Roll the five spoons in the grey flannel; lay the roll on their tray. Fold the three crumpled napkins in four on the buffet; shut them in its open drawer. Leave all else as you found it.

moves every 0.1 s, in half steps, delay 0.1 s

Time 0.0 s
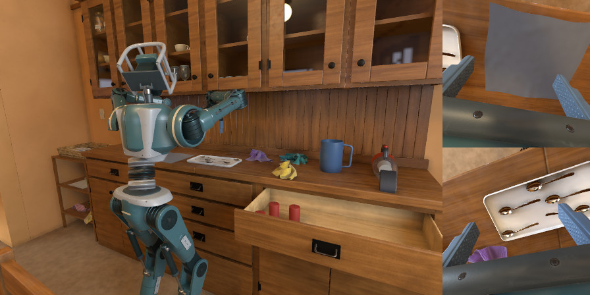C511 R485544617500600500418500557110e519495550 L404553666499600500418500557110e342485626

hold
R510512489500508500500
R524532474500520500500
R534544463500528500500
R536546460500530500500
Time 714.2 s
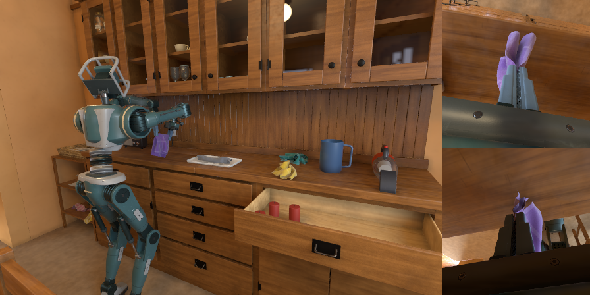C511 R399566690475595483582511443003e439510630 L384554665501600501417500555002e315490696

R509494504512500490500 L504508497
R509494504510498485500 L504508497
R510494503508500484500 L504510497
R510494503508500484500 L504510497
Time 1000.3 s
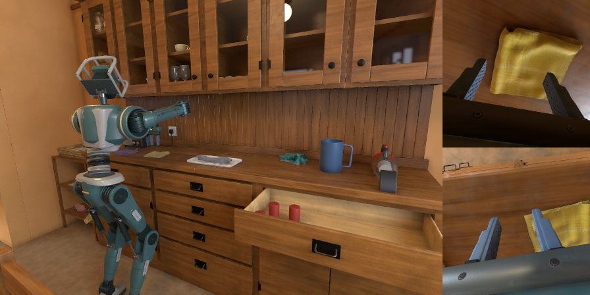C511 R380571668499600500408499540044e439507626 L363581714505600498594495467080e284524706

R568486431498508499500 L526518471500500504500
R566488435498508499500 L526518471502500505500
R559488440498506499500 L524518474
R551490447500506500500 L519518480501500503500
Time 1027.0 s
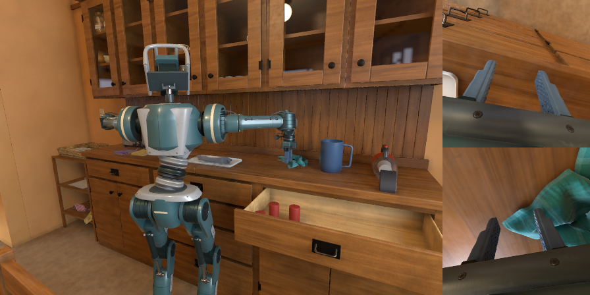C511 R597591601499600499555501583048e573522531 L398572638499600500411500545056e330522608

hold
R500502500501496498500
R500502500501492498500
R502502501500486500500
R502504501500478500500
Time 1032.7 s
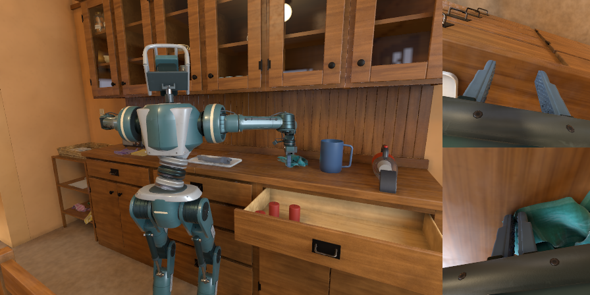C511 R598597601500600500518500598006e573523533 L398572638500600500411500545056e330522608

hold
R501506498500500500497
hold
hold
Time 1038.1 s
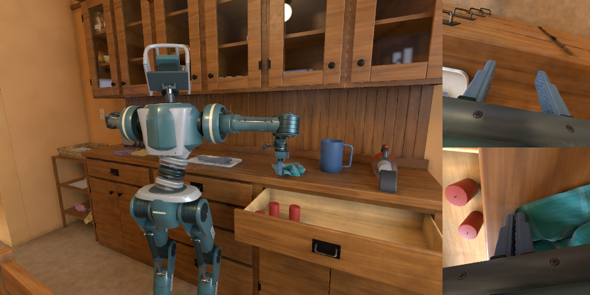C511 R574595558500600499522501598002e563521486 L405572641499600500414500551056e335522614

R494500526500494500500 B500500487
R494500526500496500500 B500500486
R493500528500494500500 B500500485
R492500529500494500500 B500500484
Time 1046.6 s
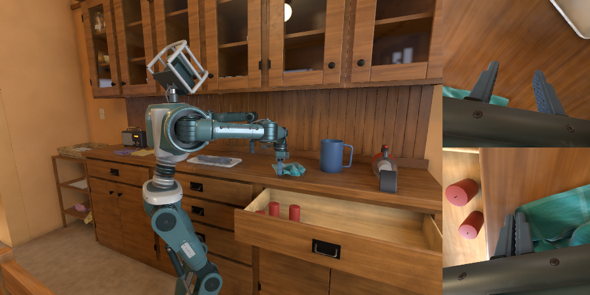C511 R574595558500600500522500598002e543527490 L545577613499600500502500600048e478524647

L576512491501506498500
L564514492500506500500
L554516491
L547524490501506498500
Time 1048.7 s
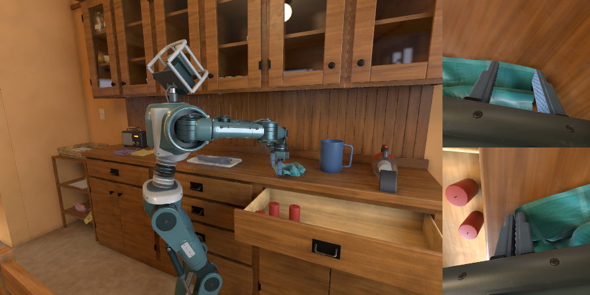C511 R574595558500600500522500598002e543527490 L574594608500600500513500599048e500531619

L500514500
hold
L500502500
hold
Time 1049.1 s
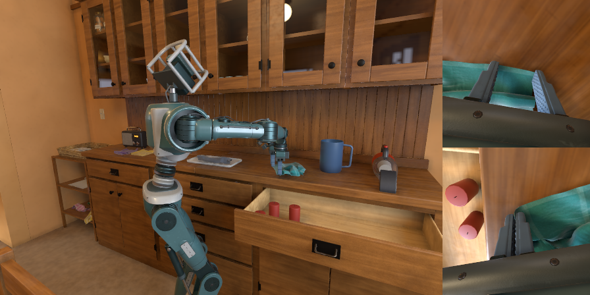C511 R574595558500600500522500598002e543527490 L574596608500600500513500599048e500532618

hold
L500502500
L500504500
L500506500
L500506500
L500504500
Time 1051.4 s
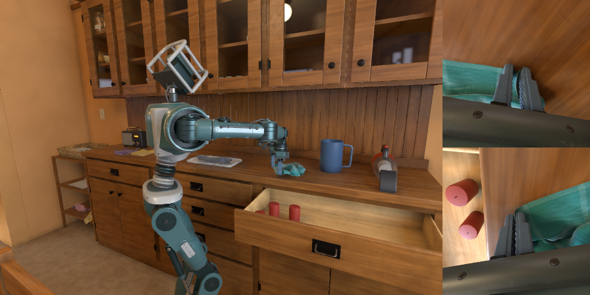C511 R574595558500600500522500598002e543527490 L574597605500600500513500599011e500533618

L498506495500500500497
L499508493
hold
L499506497
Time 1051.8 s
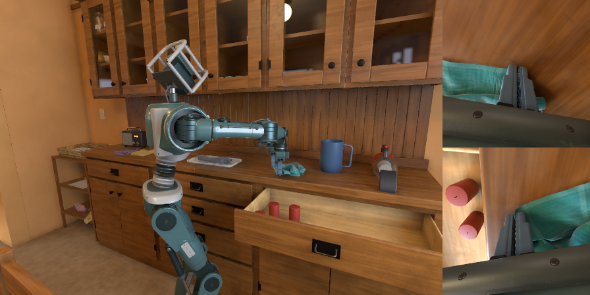C511 R574595558500600500522500598002e543527490 L574597604501600500513500599002e500533619

L498506499499500502497
hold
hold
L498506499500500500504
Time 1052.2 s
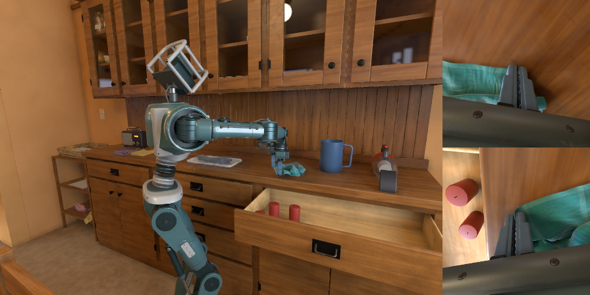C511 R574595558500600500522500598002e543527490 L574597603501600500513500599002e500534618

hold
hold
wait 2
R500500500500496500500 L500504500501498503500
R498498499500490500500 L498500499501494503500
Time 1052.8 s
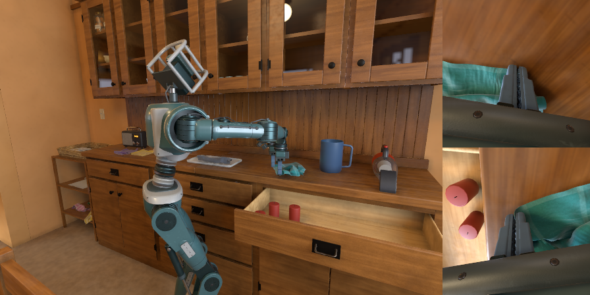C511 R574595558500600500521500598002e543527490 L574597603501600500513500599002e500534619

R498496499500482500500 L496492498500490500500
R496492498500478500500 L496484498500486500500
R492488498500478500500 L495478497501488503500
R488486496500482500500 L490476493501490503500
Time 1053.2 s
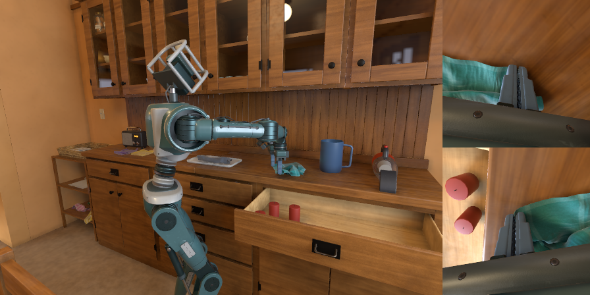C511 R573593557500600500508500600002e543527490 L573595603500600500505500600002e500533619

R483478494500486500500 L478472491500492500500
R479468489500492500500 L469466491500492500500
R475460487500494500500 L463462488500492500500
R473458487500492500500 L462458486500492500500
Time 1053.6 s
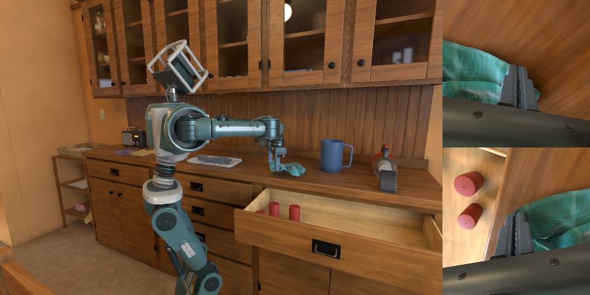C511 R569588556500600500499500600002e544524486 L568589601500600501499499600002e498531624

R473458487500492500500 L461458485499492502500
R473458487499492502500 L460458486499492502500
R472460488499492502500 L460460486499494502500
R472462488500494500500 L463460488500494500500
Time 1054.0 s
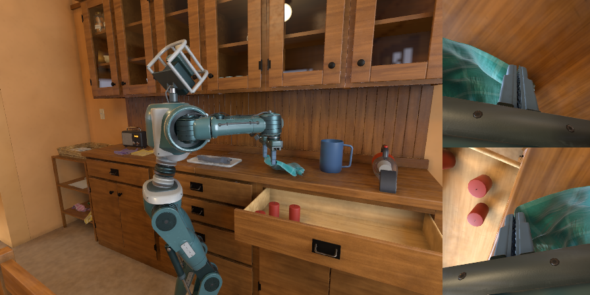C511 R563579553500600500493500600002e545519481 L559579598500600500493500600002e493528631

R477468488500494500500 L470468489500494500500
R482474491 L476474490499494502500e492484512
R487482494499496502500 L483482494
R493488496 L488488496500498500500
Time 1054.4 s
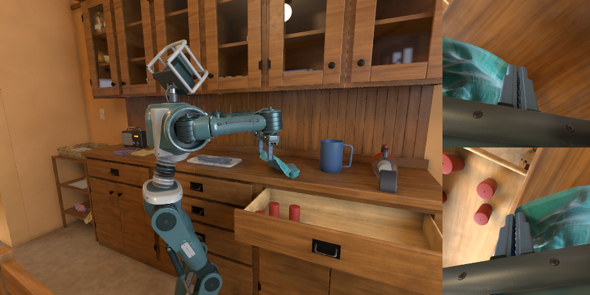C511 R558572551500600500489500599002e544515477 L553573596499600500489500599002e490525635

L495494497
R500498500 L498498499
hold
hold
B499499501
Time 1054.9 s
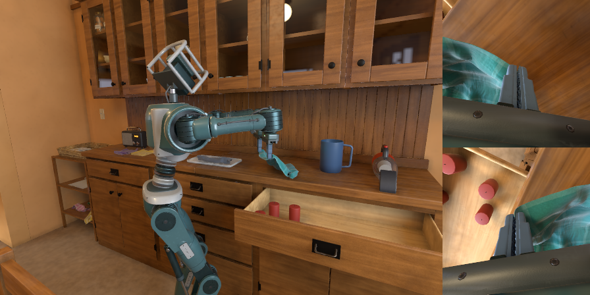C511 R558571551499600500489500599002e544515477 L552571595499600500488500599002e490524636

B492495505
B480487513
R496498498501500498500 B469479520
B465476523
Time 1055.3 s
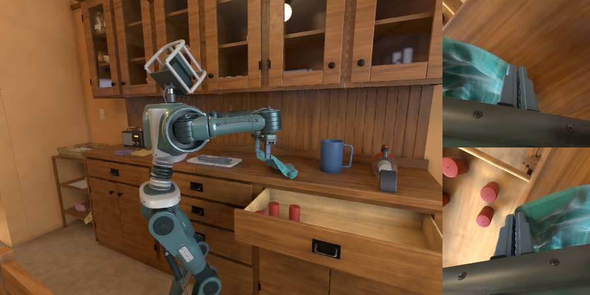C511 R554571549499600499486500599002e543515475 L546572594499600500486500599002e485524634

B469479520
B480486513
hold
hold
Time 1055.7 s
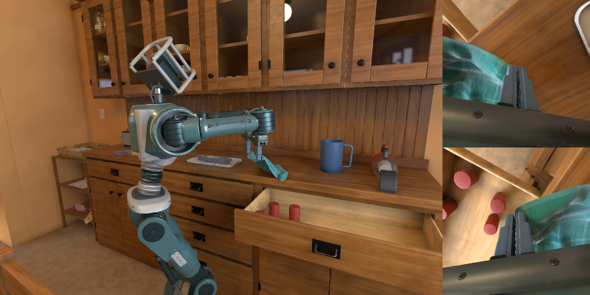C511 R543570543500600500481500598002e536515469 L534571587500600500481499598002e469524624

hold
hold
hold
hold
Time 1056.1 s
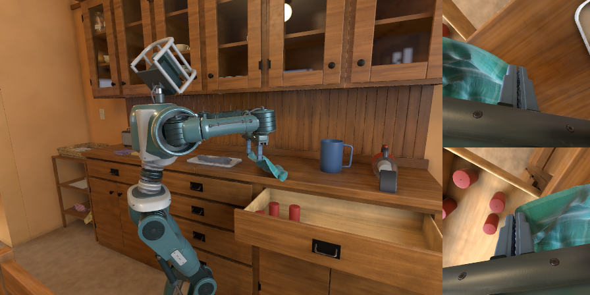C511 R544571544500600500481500598002e536515469 L535571588499600500481500598002e470524624

hold
R496496498 L496496498
R492492494500498500500 L489490495500498500500
R487484491 L482484491
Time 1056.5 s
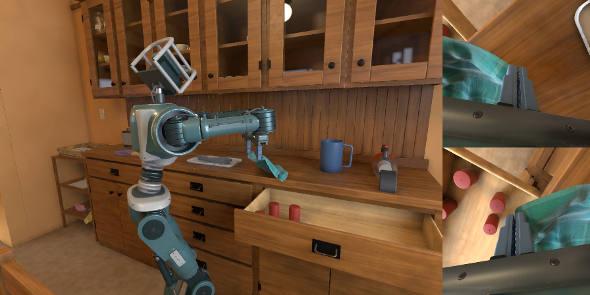C511 R544570543500600500481500598002e536515469 L534571587499600500481500598002e470524624

R481478488500496500500 L477478488500496500500
R477472484500494500500 L471470483500494500500
R471466481500494500500 L463466479500494500500
R470464480500494500500 L458464477500494500500
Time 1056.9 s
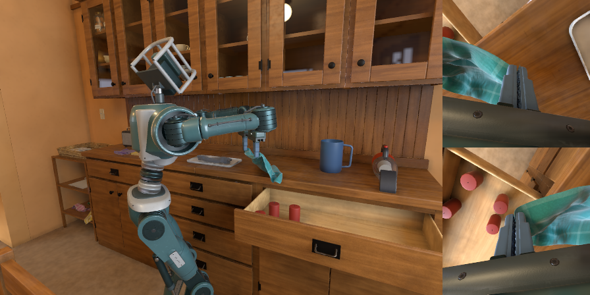C511 R539565540500600500478500597002e536512466 L529566584500600500477500597002e468522626

R468464479499494502500 L458462477500494500500
R468462479499494502500 L458460477499494502500
R469462478500494500500 L460460478499494502500e490466506
R469462478498494499500 L458462477500494500500e484456510
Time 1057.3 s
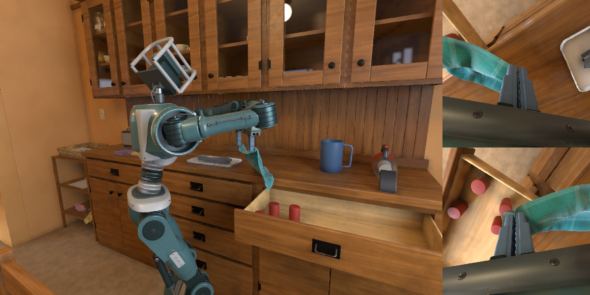C511 R532557536500600500474500596002e536509462 L520557579500600500473500596002e465519628

R468462479498492499500 L458462477500494500500e485462508
R468464479500492500500 L458462477499494502500
R466466478499494502500 L458464477499494502500e490468502
R461472476498496504500 L453472474499494502500e485462504
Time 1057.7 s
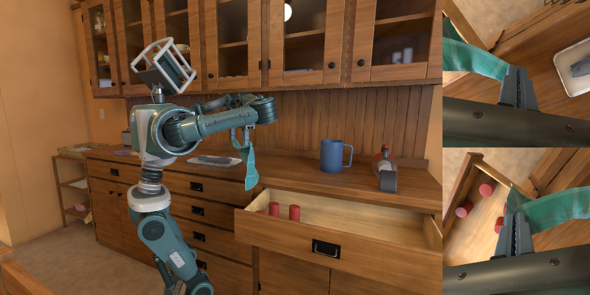C511 R525549531500600500469500595002e535504458 L510549574500600500469500595002e463511629

R457482474498496504500 L449480472498496504500e487470503
R455486473497494505500 L447484471497496505500
R454486475497494505500 L447486471497494505500
R454486475497496505500 L447486471497494505500
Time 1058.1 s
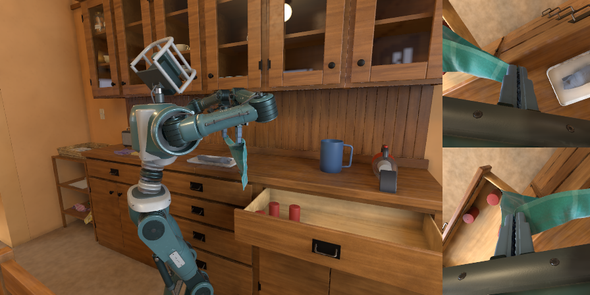C511 R516544526497600499465500594002e534502455 L499544568498600499465500594002e460505630

R456486476498496504500 L451486473497496505500
R463488479498496504500 L458488477
R471492483500496504500 L465490480498498504500
R479494487e496492491 L476494486
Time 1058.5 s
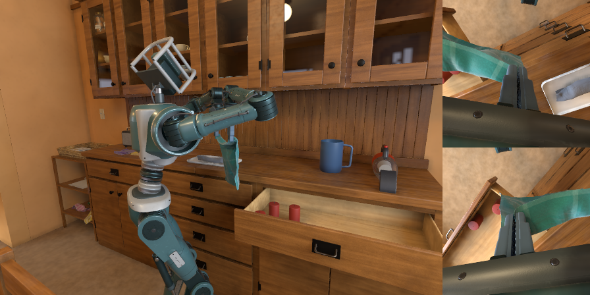C511 R507542521495600497462500593002e533500453 L489541563495600498463500593002e459502630

R488496492499498502500 L487496491501498503500
R495498497 L493498496
R498500499
hold
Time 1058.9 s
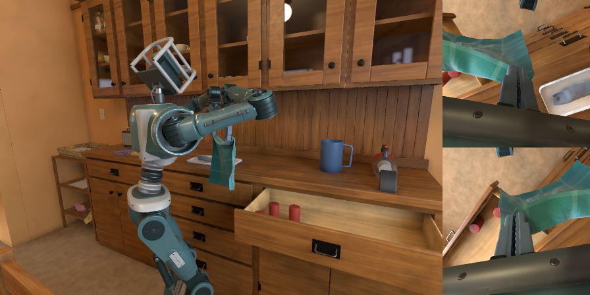C511 R505541520494600497461500592002e533499452 L486541561493600498462499592002e460501629

hold
hold
hold
hold
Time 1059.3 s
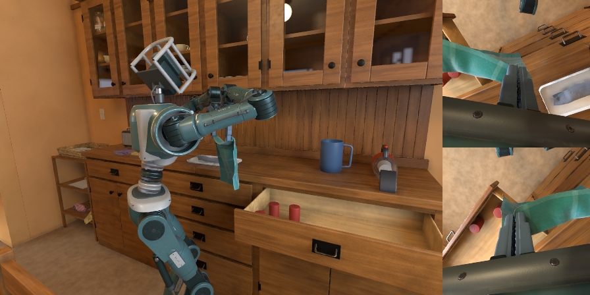C511 R505541520494600497461500592002e533499452 L486541561493600498462500592002e459501629

hold
hold
B499504505
B497511512
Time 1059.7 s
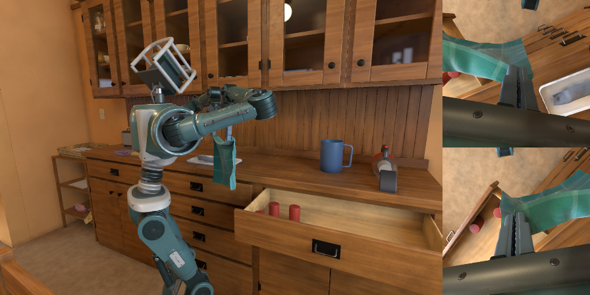C511 R505541520494600497461500592002e533499452 L486541561493600498461500592002e459501629

B494518519
L498500504498500499500 B491524526
B489529532
B488532535
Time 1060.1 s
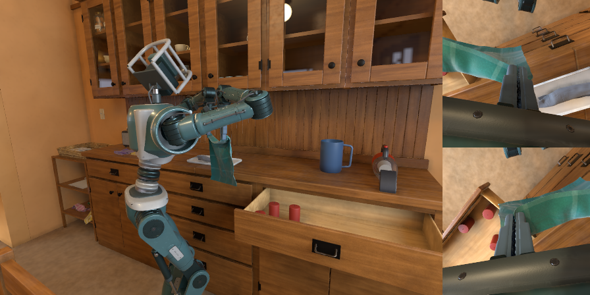C511 R498541531494600497455500589002e531499463 L477541572494600497456500590002e448501637

B488533536
B488533536
B488531534
B489527530
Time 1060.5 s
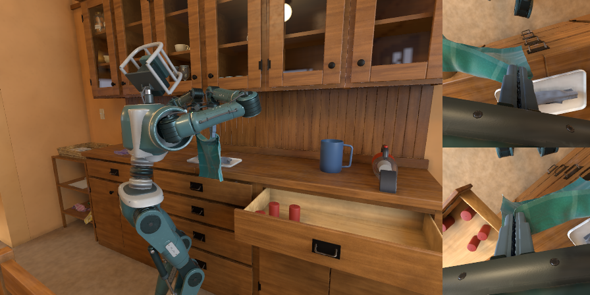C511 R485541550494600496446500584002e525499485 L460541588494600496446500584002e424502649

B492522525
L501500498 B494516518
B497509511
B499504504
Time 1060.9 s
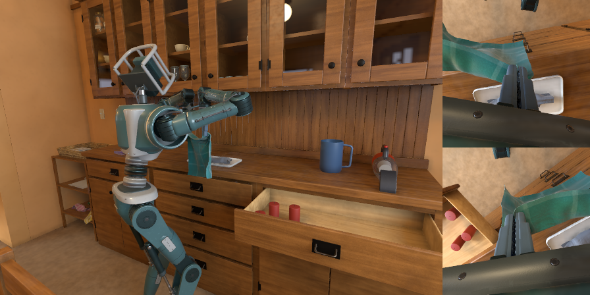C511 R475541561495600496440500580002e519499501 L447541597495600496441500580002e406502656

B500505504
B499510509
B497517515
B496523520
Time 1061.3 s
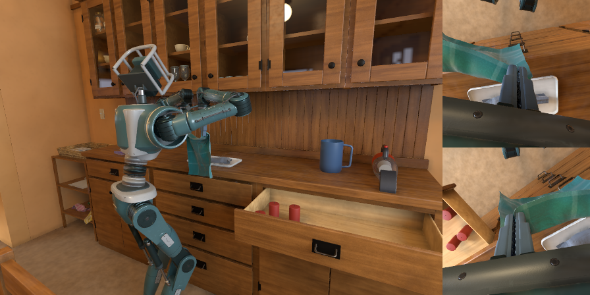C511 R473541565494600496439500579002e518499505 L444541600494600496439500579002e401502658

B496528524
B496531527
B495534529
B494535530
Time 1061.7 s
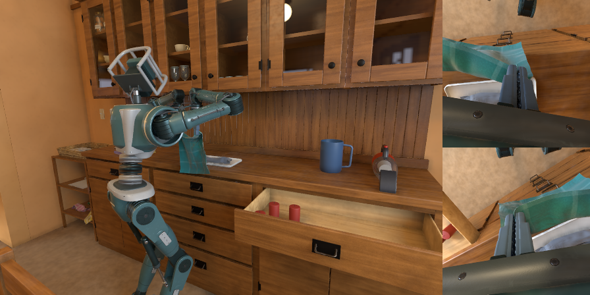C511 R461541579495600495433500574002e511499521 L430541612495600495433500574002e384502666

B494534530
B495533529
B495531528
B496528525
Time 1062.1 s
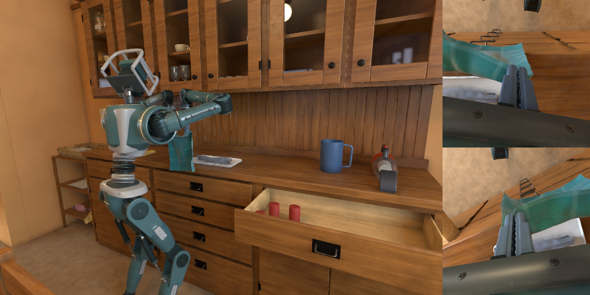C511 R446541594495600495426500568002e501499542 L412541625495600495427500568002e361502675

B496523521
B497518515
B498512510
B500506505
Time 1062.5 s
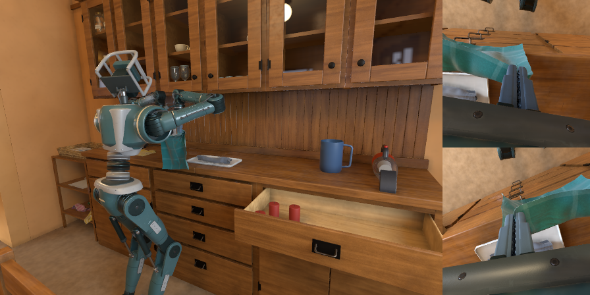C511 R435541604496600494423500563002e492499555 L399541632496600494423500564002e345502679

B500503502
B500505503
B500511506
B501518509
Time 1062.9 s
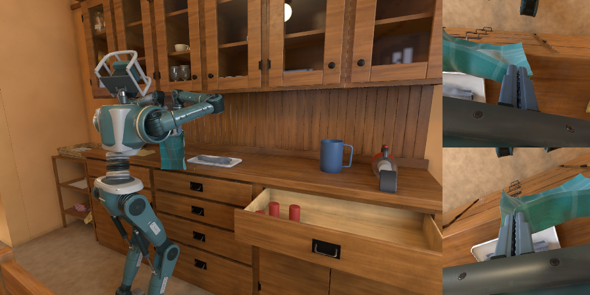C511 R433541605495600495422500563002e490499558 L397541633495600495422500563002e341502680

B501524511
B501528513
B501531514
B501533516
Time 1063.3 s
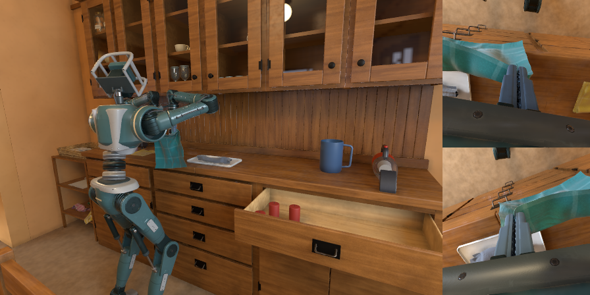C511 R423541615496600494420500560002e483499569 L386541641496600494420500560002e330502685

B500535517
B500536517
B501536517
B501535517
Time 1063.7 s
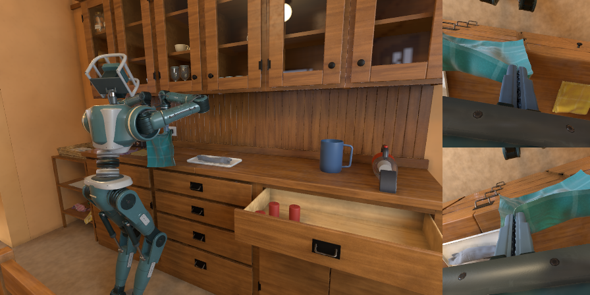C511 R408541627496600494417500556002e471499584 L370541652496600494417500556002e312502693

B501533516
B500529514
B500525512
B501521510
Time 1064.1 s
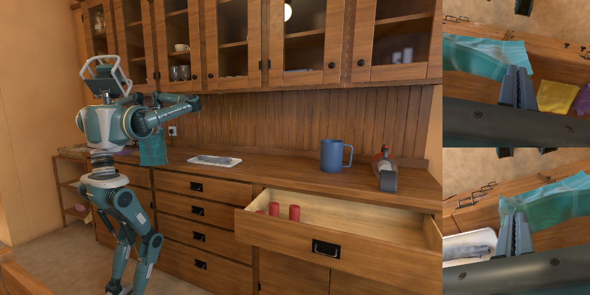C511 R395541638497600494414500552002e459499598 L355541661497600494415500552002e295502699

B501516508
B500511505
hold
hold
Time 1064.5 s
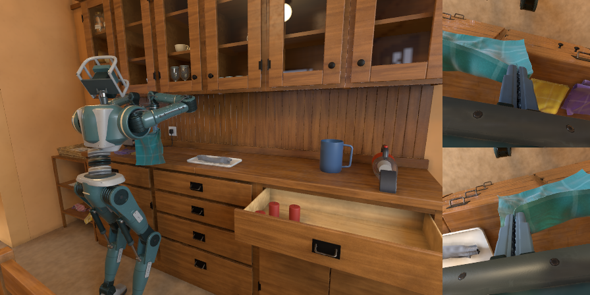C511 R388541643497600494413500550002e452499605 L348541665497600494414500550002e286502702

hold
hold
hold
hold
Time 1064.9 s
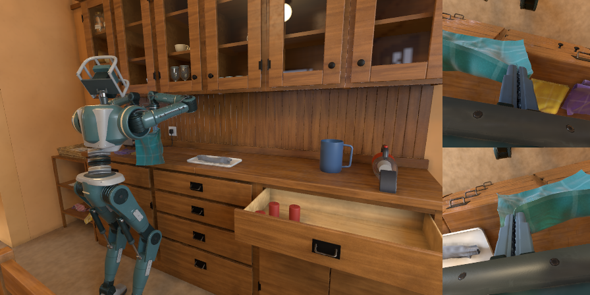C511 R389541642497600494413500550002e452499605 L349541664496600494414500550002e286502702

hold
hold
hold
hold
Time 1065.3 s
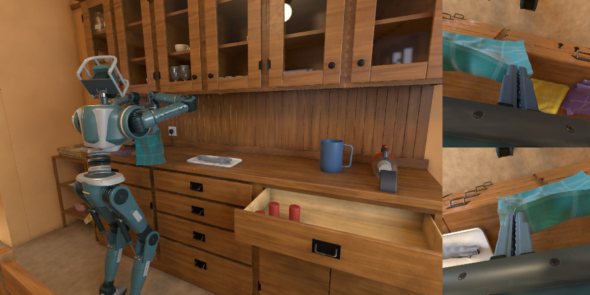C511 R389541642497600494413500550002e452499605 L349541664497600494414500550002e286502702

hold
hold
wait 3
R504504502 L504504502
R507508504503500499500 L507508504503500499500
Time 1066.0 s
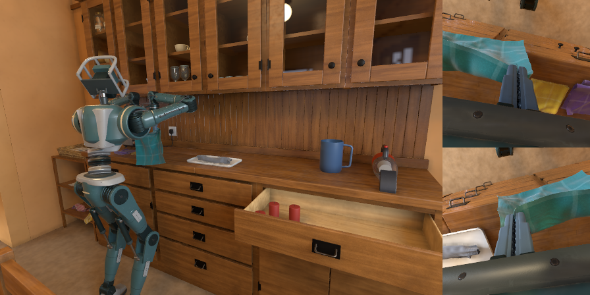C511 R388541642497600494413500550002e452499605 L349541664497600494414500550002e286502702

R513512506506502496500 L513514509506500496500
R519514512509502496500 L519516516509502496500
R524512523509502496500 L525512526509502496500
R528508534510502494500 L529506535510500494500
